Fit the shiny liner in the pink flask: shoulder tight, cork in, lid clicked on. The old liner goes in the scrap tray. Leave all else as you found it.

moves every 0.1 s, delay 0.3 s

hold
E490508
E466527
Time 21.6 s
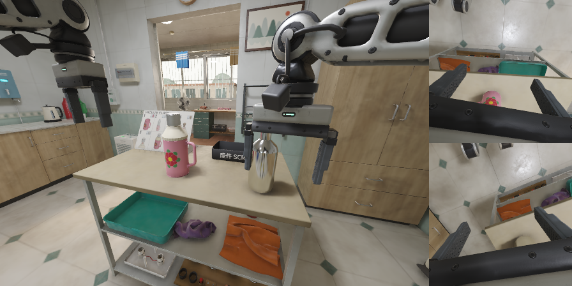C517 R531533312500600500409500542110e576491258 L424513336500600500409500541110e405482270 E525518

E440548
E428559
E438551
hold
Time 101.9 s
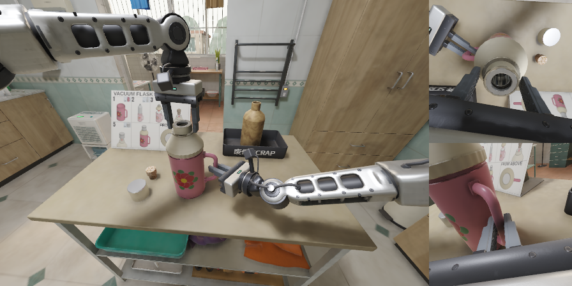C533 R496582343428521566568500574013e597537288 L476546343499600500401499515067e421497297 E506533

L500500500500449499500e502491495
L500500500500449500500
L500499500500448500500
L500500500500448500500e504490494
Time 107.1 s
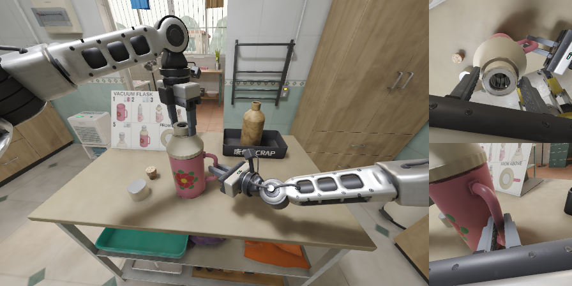C533 R496582344428521566568500574013e597537288 L476547342500600500577500436068e419510302 E506533

L500500500500467500500
L500500500500452500500e500495498
L500500500500447500500
L500500500500447500500
L500500500500448499500e500493498
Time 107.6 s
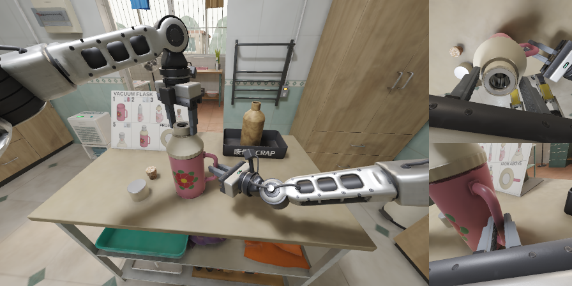C533 R496582343428521566568500574013e597537288 L476547342500600500586500448068e419510302 E506533

L500500500500447499500
L500499500500447500500
L500500500500447500500e501493498
L500500500500447500500
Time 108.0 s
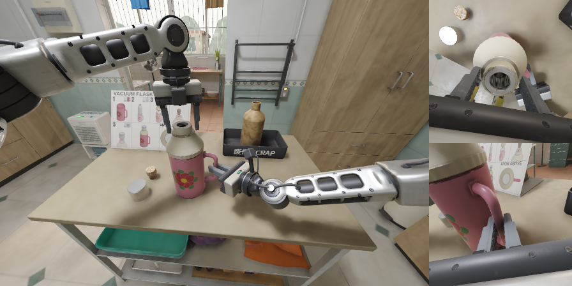C533 R496582343428521566568500574013e597537288 L476547342500600500594500534068e419507301 E506533

L500500500500448500500
L500500500500448500500e501493497
L500500500500447500500
L500500500500447500500e502492497
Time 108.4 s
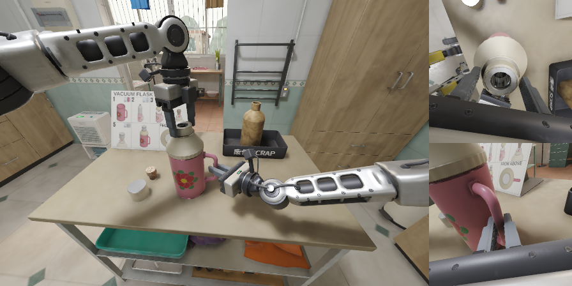C533 R496583344428521566568500574013e597537288 L476547342500600501539499592068e419505300 E506533

L500500500500447500500
L500499500500447500500
L500500500500448499500e501492496
L500500500500448499500
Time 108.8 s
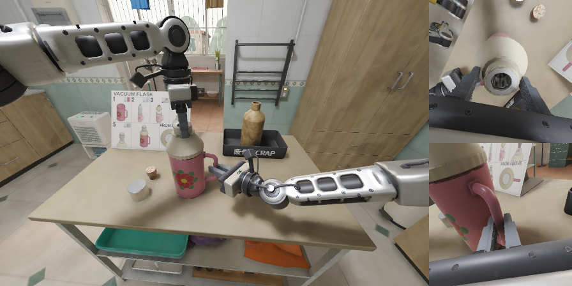C533 R496582343428521566568500574013e597537288 L476547343499600500461500592068e420502299 E506533

L499500500500447500500
L500500500500447500500e502491496
L500500500500447500500
L500499500500447500500
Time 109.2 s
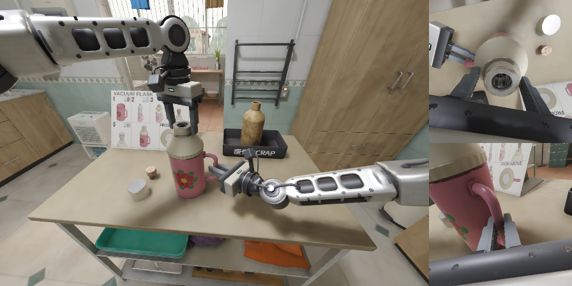C533 R496582344428521566568500574013e597537288 L476546342500600500407500536068e420498298 E506533

L500500500500448500500e503491496
L500500500500448500500
L500500499500447500500
L500500500500447500500e503490494
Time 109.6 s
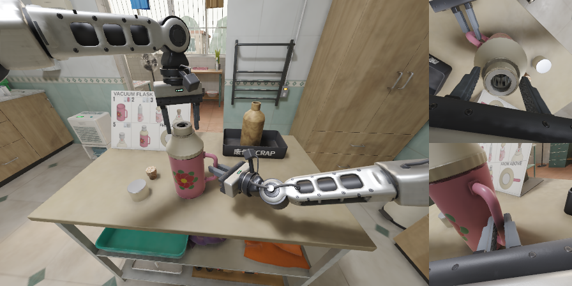C533 R496582344428521566568500574013e597537288 L476547343500600500406499466068e421495296 E506533

L500500500500454500500
L500499500501467500500
L500500500500481500500
L500500500500492500500
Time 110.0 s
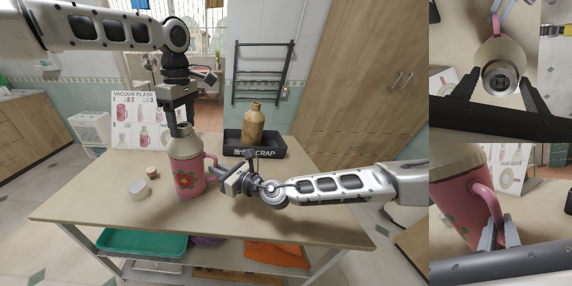C533 R496583343428521566568500574013e597537288 L476547342500600499469499405068e423491294 E506533

hold
hold
L500500500500500500472
hold
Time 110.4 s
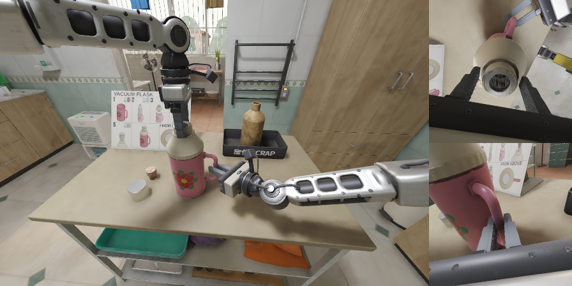C533 R496583343428521566568500574013e597537288 L476547342500600499502499400068e424490294 E506533

hold
hold
L500500499500512500500
L500500499500534500500e497504501
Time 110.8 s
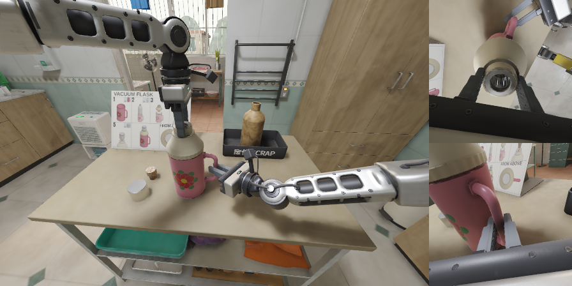C533 R496583343428521566568500574013e597537288 L476547343500600500502500400053e424490294 E506533

L500500500500548500500
L500500500500552500500
L500500500500553500500e496509504
L500500500500553500500
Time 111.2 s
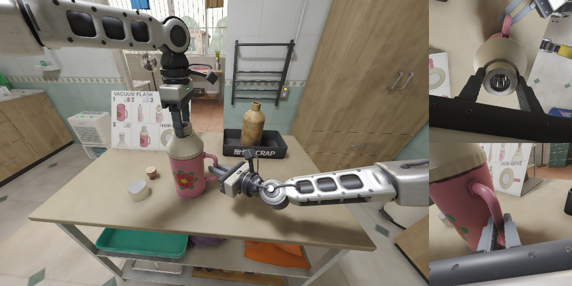C533 R496583343428521566568500574013e597537288 L476547342500600500479500402053e423491294 E506533

L500500500500552500500
L500500500500552500500e498507504
L500500500500553500500
L501500500500553500500
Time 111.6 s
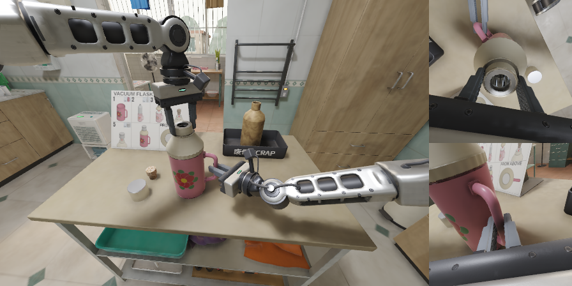C533 R496582344428521566568500574013e597537288 L476547342500600500421500439053e421495296 E506533

L501500500500552500500e499506503
L501500500500552500500
L501500500500553500500
L501500500500553500500e500506503
